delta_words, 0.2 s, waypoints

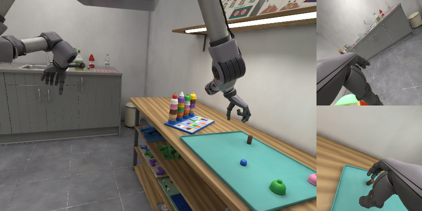R 444 311 970, 0 100 0, 99 0 -10, 60, tips 15 9 124, 24 84 125, 5 85 126, -11 40 66, -27 37 59. L -477 204 921, -22 97 8, 64 20 -74, 96, tips 15 12 123, 26 -105 124, 5 -106 125, -16 -106 122, -40 -102 103. Base. Camera 1211, 2 27 96, 100 -8 0

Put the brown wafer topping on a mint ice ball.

R right 39 down 23 near 30 ccw 4 open 1t500500500i500500500m500500500r500500500l500500500 L right 0 tipaway 0 B500500500
